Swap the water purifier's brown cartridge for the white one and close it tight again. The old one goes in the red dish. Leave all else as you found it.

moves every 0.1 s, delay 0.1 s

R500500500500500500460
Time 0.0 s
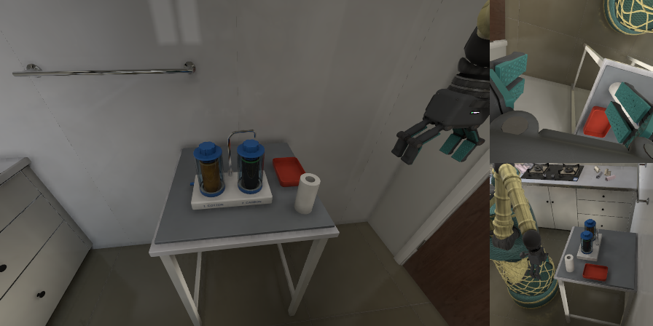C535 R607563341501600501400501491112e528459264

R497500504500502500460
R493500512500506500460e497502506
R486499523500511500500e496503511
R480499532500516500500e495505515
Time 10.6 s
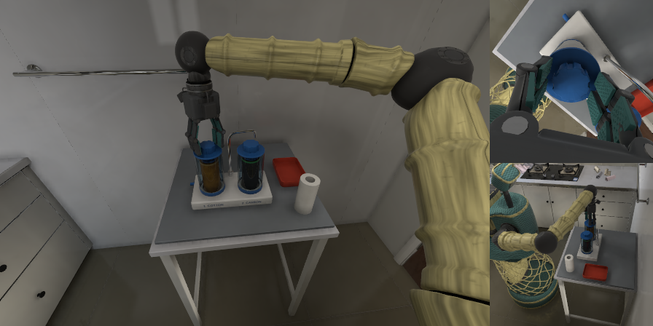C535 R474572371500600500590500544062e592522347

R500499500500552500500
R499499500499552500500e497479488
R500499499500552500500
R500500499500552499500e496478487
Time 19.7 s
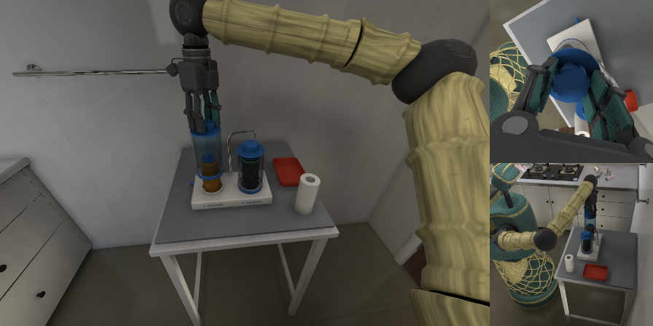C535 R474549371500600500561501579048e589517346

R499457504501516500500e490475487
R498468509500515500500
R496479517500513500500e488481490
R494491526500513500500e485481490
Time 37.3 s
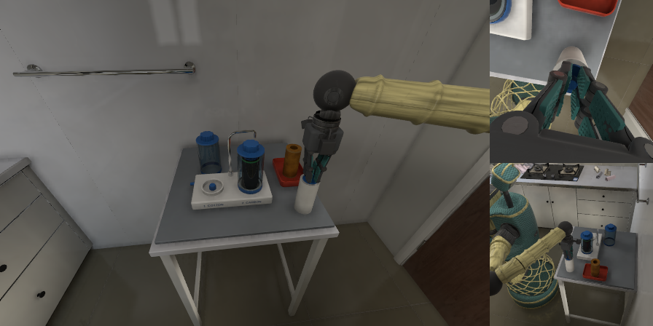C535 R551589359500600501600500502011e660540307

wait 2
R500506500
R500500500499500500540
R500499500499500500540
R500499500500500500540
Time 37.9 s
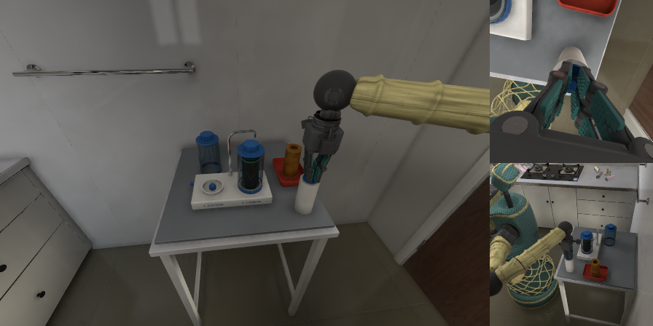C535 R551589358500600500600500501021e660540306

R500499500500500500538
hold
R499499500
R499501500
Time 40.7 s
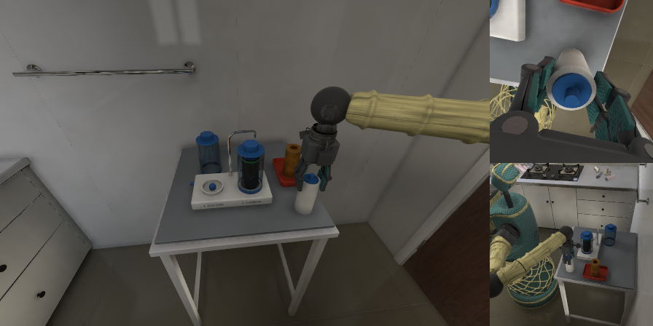C535 R551598358500600500600500502055e660542307

R499482500e498496500
R498468500e496489499
R496456501e494483499
R493450501e490479501
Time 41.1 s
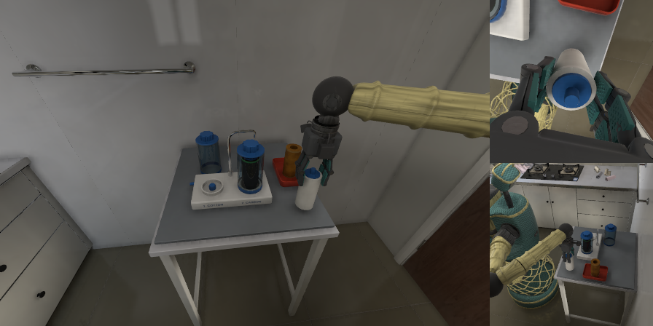C535 R551588358499600500600501501055e659538306

R490449502500500499500e486476503
R485449503e482474506
R479450504e478472509
R473454505e474471512
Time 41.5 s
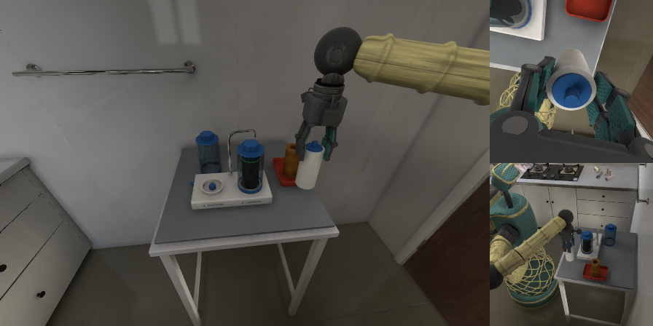C535 R546565359500600500600500501055e651527309

R468458506e470471514
R463463507e466471516
R458468508e463472517
R453475508e460475519
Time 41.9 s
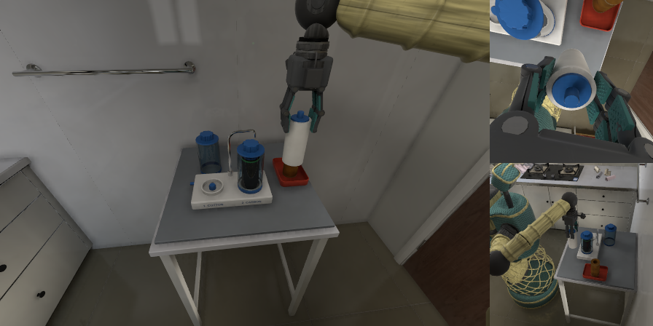C535 R531548362500600500600500501055e637514315

R451481508e458478519
R449487509e457480519
R448491509e456483519
R447495509e455486519
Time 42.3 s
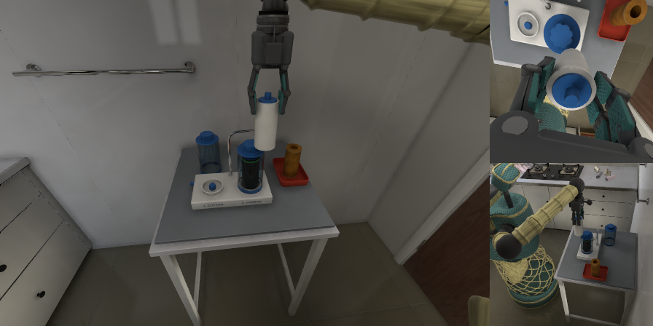C535 R509540365501600500600499501055e617505324

R448500509e455489518
R450509509e458494518
R453520508e463500518
R462533507e471506518
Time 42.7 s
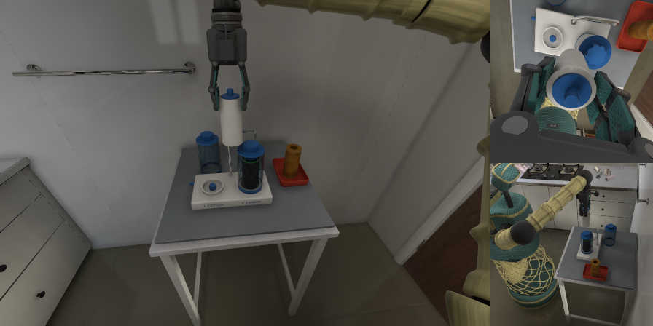C535 R487542369501600500600499501055e598502332

R471543505e480511517
R480549503e488515516
R487551502e494517514
R493550501e498517513
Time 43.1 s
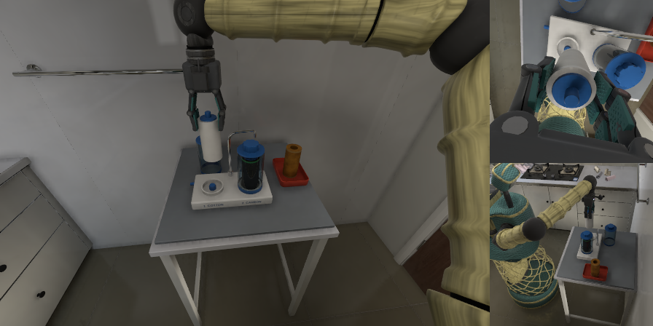C535 R475561371501600500600499501055e591508339

R497546500e501516512
R499536500e502513509
R500524500
R500512499
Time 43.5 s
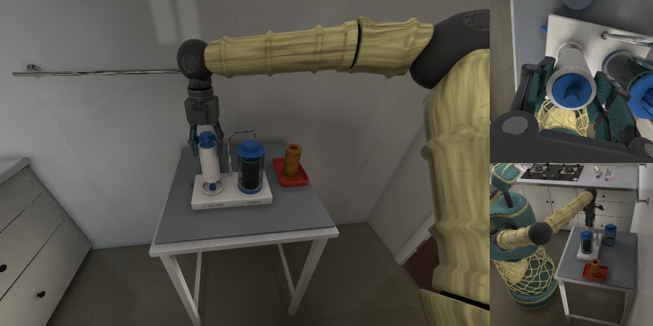C535 R474578371500600500600500501055e591513342

hold
hold
hold
hold
R499505499
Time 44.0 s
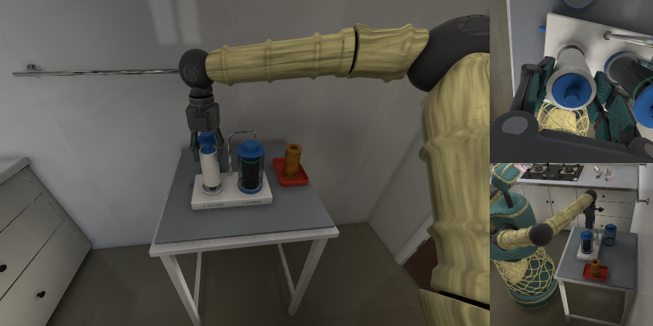C535 R474581371500600500600500501055e591514343

R499512499
R499515500
R500514500
R500512499
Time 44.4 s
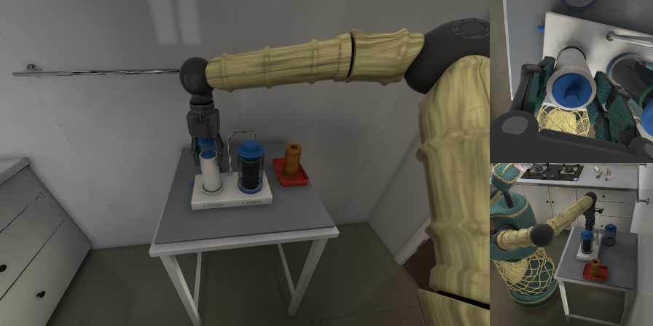C535 R473586371500600500600500501055e590515344

R500511499e501507504
hold
R500502500
hold
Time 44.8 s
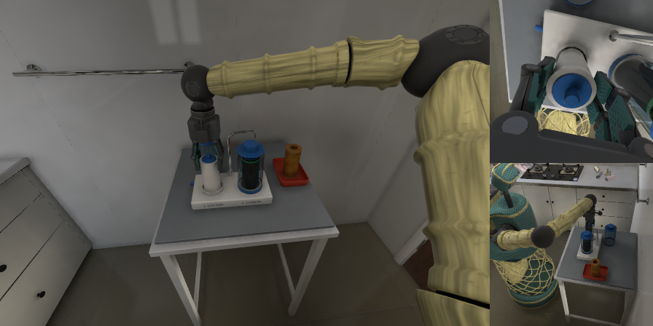C535 R473589371500600500600500501055e590517345

hold
R500500500
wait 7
R500500500500500500515
hold
hold
hold
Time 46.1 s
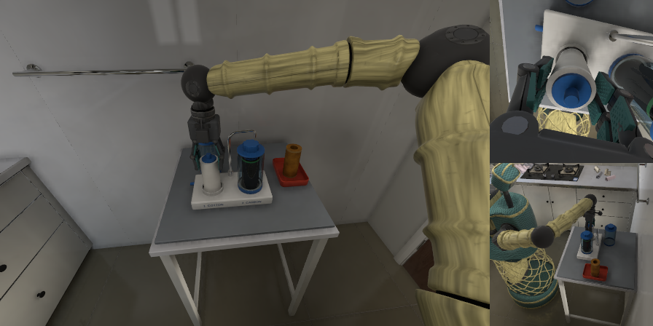C535 R474589371500600500600500501070e591517345

R499498500
R500492500
R500483500
R500470501
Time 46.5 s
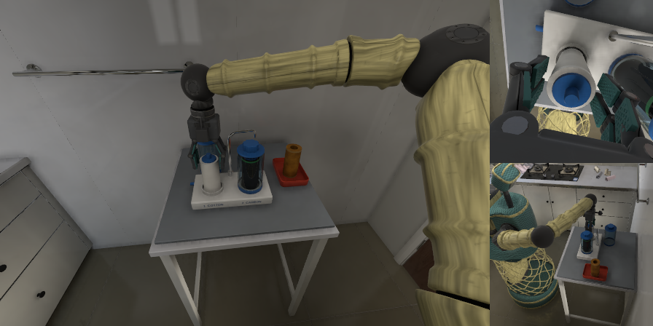C535 R474587371500600500600500501070e591515344

R498460505e498488493
R496456515e493490495
R495461526e487492499
R492473538e481498504
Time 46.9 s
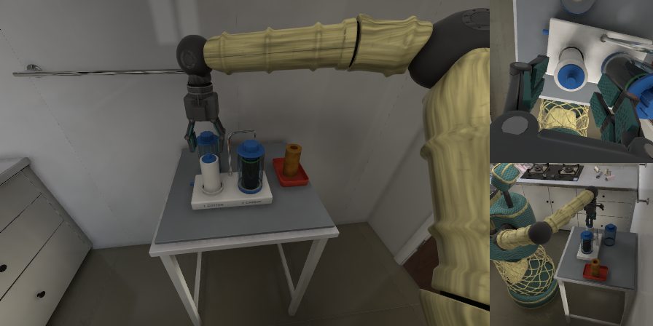C535 R473569375500600500600500501070e588511342

R490485546e476505509
R490498551e474510513
R490506550e474513514
R491516544e478516514
